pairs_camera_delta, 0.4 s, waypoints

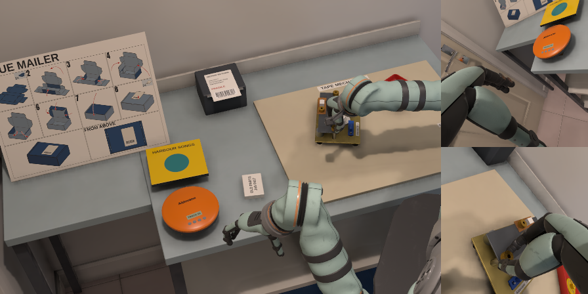R 286 -52 1637, 8 70 71, -29 -67 68, 6, tips 13 27 104, 13 51 106, 5 38 53. L 67 187 1251, 8 70 71, 91 23 -33, 81, tips 13 10 103, 18 -89 104, 3 -89 105. Base. Camera 1222, -8 -70 -71

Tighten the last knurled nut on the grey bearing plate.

R: position x=+2 y=+0 z=-1 rotation rx=-3.3 ry=-28.8 rz=-29.7 grip=+8 thumb thumb_x=+0 thumb_y=-7 thumb_z=+0 index index_x=+0 index_y=+7 index_z=-1 middle middle_x=+0 middle_y=+0 middle_z=+1 | L: position x=+0 y=+0 z=+0 rotation rx=+0.1 ry=+0.0 rz=+0.0 | base forward=+0 left=+0 turn_left=+0.0
